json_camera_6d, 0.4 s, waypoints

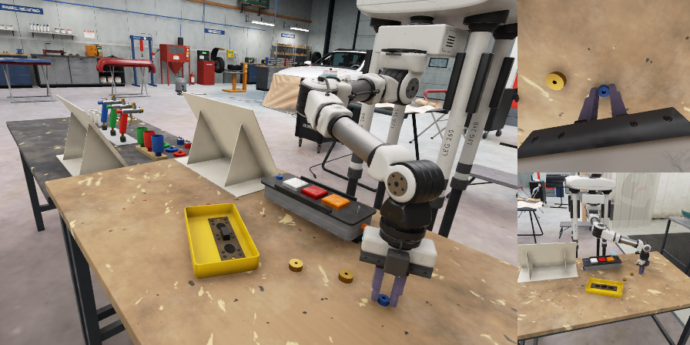R 228 223 554, -6 93 35, 93 18 -32, 20. Base. Camera 407, 6 -93 -36
{"arm": {"position": [0.228, 0.223, 0.554], "rotation": [0.358, -0.311, 0.881, 0.932, 0.175, -0.317], "gripper": 0.020}, "base": [0.000, 0.000, 0.000]}

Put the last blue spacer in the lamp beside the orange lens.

{"arm": {"position": [0.229, 0.212, 0.550], "rotation": [0.356, -0.310, 0.882, 0.932, 0.183, -0.312], "gripper": 0.013}, "base": [0.000, 0.000, 0.000]}
